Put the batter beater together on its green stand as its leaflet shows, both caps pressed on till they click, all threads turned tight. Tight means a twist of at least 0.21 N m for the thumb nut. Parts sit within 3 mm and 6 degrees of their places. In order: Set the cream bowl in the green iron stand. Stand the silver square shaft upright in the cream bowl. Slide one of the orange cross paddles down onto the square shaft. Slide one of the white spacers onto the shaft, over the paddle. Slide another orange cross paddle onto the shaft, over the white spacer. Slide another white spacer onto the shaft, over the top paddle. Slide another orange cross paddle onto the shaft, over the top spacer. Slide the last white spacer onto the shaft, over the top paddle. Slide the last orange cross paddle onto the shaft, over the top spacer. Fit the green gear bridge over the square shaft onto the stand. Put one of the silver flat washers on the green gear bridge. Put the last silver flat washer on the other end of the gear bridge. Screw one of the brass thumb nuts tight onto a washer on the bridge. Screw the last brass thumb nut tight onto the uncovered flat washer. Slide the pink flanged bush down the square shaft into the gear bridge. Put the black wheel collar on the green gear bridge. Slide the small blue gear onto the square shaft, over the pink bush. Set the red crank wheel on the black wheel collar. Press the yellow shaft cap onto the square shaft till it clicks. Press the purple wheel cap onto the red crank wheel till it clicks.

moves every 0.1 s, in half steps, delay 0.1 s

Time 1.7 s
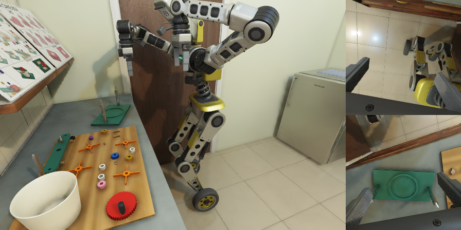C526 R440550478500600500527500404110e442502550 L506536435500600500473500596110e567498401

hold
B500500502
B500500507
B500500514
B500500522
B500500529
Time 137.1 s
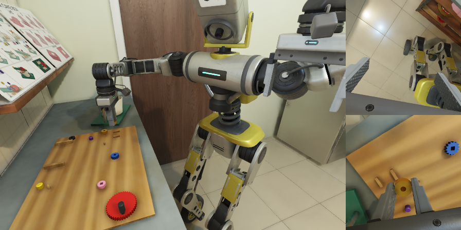C526 R429585414501600499507499400027e440540487 L563536334500600501432499573110e633498332

R442454587503480501500
R442452585501480502500
R442452585500480500500
R443458584500482500500
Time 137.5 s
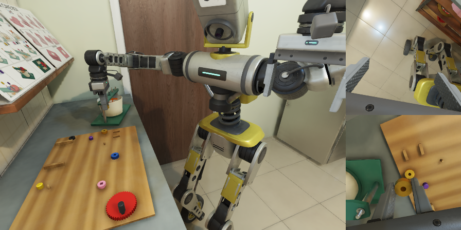C526 R417574433500600499521499402027e446535498 L563536334500600501432500573110e633498332

R452470574501484502500
R461484559503486501500
R473506538
R486522522500496500500
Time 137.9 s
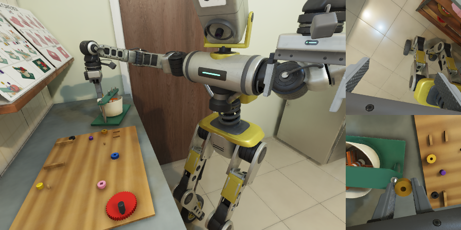C526 R407569447501600500532499405027e450534502 L563536334500600500432500573110e633498332

R493518510
R499506503
hold
hold
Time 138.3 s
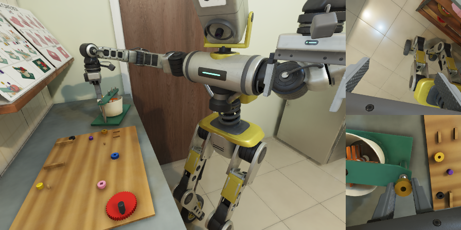C526 R406572449500600499533499406027e451533503 L563536334500600500432500573110e633498332

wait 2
R499504498
R499508498
R500512500
R501514502
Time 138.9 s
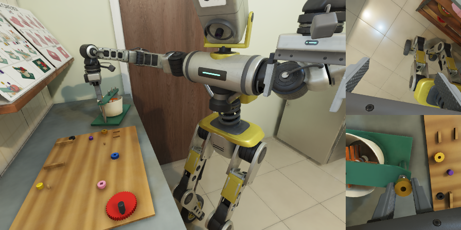C526 R406574449501600500533499406027e451533503 L563536334500600500432500573110e633498332

R500514500
R500516500
hold
hold
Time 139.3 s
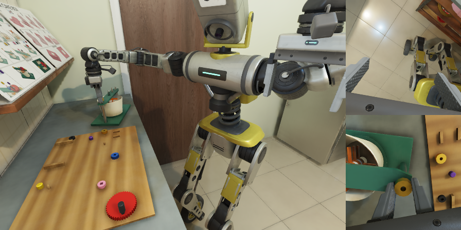C526 R406576449500600499533499406027e452533504 L563536334500600500432500573110e633498332

hold
R498504501500546500500
R498504501500592500500
R498504501500612500500
R498504501502614499500
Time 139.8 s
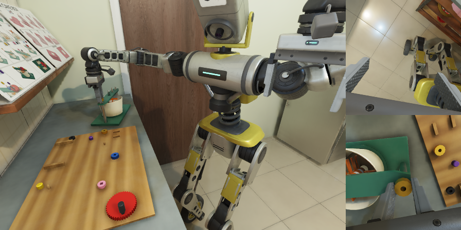C526 R406576449500600499481499402027e452533504 L563536334500600500432500573110e633498332

R498504501502614499500
R497504499500614500500
R497504499500616500500
R497504499500616500500
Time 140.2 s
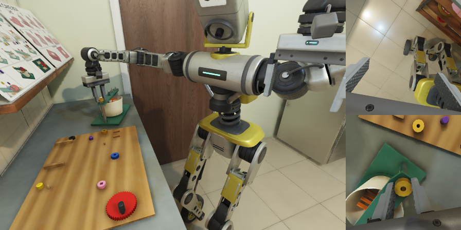C526 R406576449500600500421500439027e452533504 L563536334500600500432500573110e633498332

R497504499500614500500
R497504499500614500500
R497504499500614500500
R497504499499614498500
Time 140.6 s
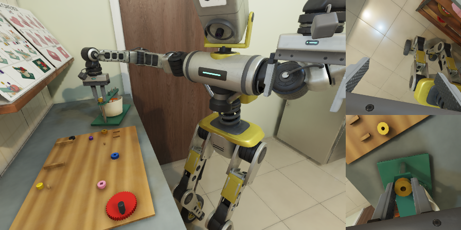C526 R406576449500600500402500518027e452533504 L563536334500600500432500573110e633498332

R497504499499614498500
R497504499500614500500
R497504499500614500500
R496504500500614500500
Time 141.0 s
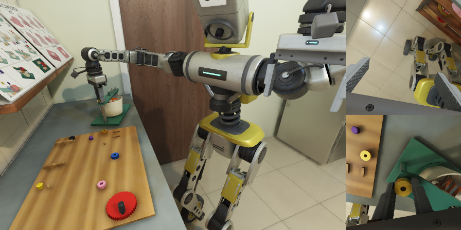C526 R406576449500600500446500584027e452533504 L563536334500600500432500573110e633498332

R496504500502616499500
R496504500499616498500
R496504500500614500500
R496504500500614500500
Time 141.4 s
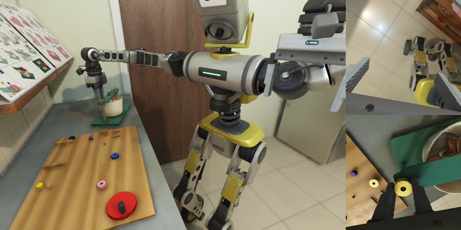C526 R406576449501600499527500596027e452533504 L563536334500600500432500573110e633498332

R496504500500614500500
R496504500502614499500
R496504502502614499500
R496504502502616499500
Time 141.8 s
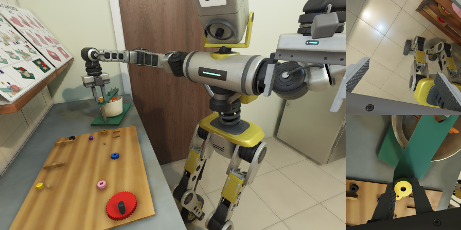C526 R406576449501600499589500546027e452533504 L563536334500600500432500573110e633498332

R496504502502616499500
R496504502502606499500
R498504501500568500500
R498504501500528500510
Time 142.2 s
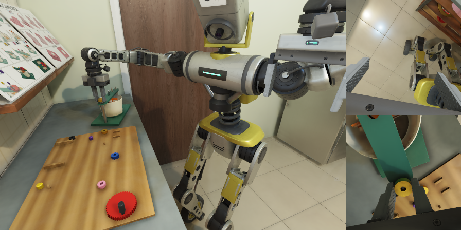C526 R406576449500600500596500471027e452533504 L563536334500600500432500573110e633498332

R498504501500506500509
hold
hold
R500498500500492500500
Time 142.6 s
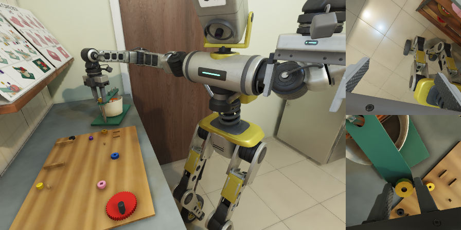C526 R406577449500600499594500466036e452533504 L563536334500600500432500573110e633498332

R500500500500456500500
R500500500500416500500
R500500500500394500500
R500500500500390500500
